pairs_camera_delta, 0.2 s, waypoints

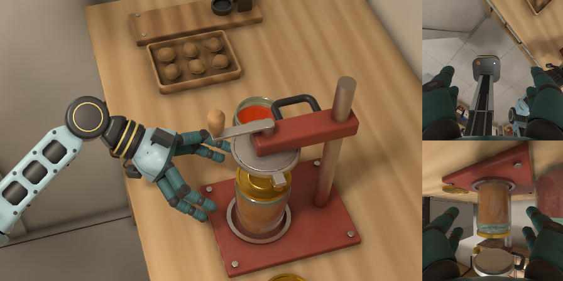R 3 63 1040, 88 43 19, 24 -76 60, 102, tips 19 -59 131, 19 59 131, -19 59 131, -19 -59 131. L -346 -274 995, 0 62 78, 87 38 -30, 112, tips 19 66 131, 19 -66 131, -19 -66 131, -19 66 131. Camera 954, 0 -62 -78

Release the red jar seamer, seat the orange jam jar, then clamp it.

R: position x=-9 y=-26 z=-11 rotation rx=-3.3 ry=-1.7 rz=+0.1 grip=-23 thumb thumb_x=+0 thumb_y=+13 thumb_z=+0 index index_x=+0 index_y=-12 index_z=+0 middle middle_x=+0 middle_y=-12 middle_z=+0 ring ring_x=+0 ring_y=+13 ring_z=+0 | L: position x=+0 y=+0 z=+0 rotation rx=+0.0 ry=+0.1 rz=-0.1
